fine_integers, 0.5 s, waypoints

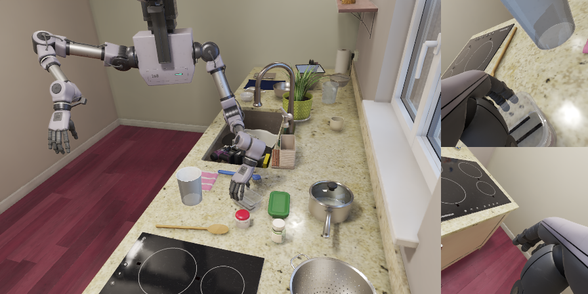R 489 -386 1260, 0 0 -100, 100 0 0, 96, tips 15 -12 123, 26 105 124, 5 106 125, -16 106 122, -40 102 103. L 522 318 960, 6 6 -100, -60 80 1, 78, tips 16 1 125, 25 -94 126, 5 -91 125, -15 -94 121, -37 -90 109. Base. Camera 1605 217 1836, -86 2 -50, 5 100 -6
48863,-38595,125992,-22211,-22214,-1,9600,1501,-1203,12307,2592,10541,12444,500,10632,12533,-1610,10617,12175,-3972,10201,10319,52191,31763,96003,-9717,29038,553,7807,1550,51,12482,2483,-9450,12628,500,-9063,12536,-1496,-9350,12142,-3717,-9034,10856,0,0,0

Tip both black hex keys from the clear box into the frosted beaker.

48868,-38594,125993,-22211,-22215,0,9600,1499,-1201,12307,2592,10539,12445,500,10631,12533,-1610,10615,12175,-3972,10200,10320,52155,31662,98505,-9725,29242,132,6223,1562,-2220,12539,2419,-8617,12704,500,-8309,12434,-1499,-8776,12231,-3717,-8835,10956,-1,19,0
